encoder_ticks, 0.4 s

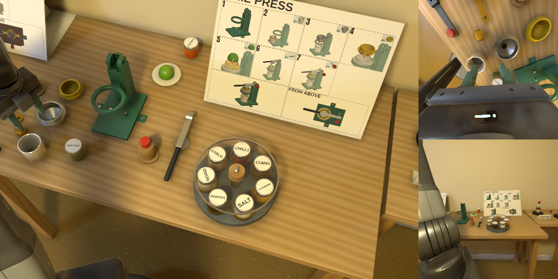R joints -102 35 90 0 56 -25, 26 475 110, 0 -1 -100, 80 60 0, 50. Torso joints 481. Base. Camera 296 -161 957, 12 48 -87, 97 -26 0
888,2447,3072,2047,2680,1769,50,481,0,0,2048

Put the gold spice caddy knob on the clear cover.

833,2538,3011,2049,2642,1813,50,481,0,0,2048
